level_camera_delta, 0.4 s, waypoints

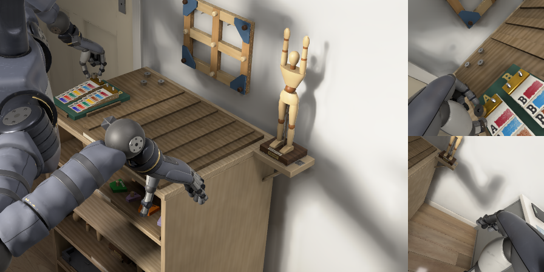R -39 852 1114, 0 100 0, 84 0 55, 96, tips 15 -12 123, 21 106 124, 4 106 125, -13 107 122, -28 104 102. L -329 1031 2041, 0 100 0, -86 0 -51, 14, tips 15 -26 124, 15 -67 126, 6 -43 73, -10 -41 65, -21 -38 58. Base. Camera 1109, 2 53 85, 100 -4 0

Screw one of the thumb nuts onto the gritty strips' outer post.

R499500500 L499500499500473501499t500500500i500500500m500499501r500501501l500499501 B500500500
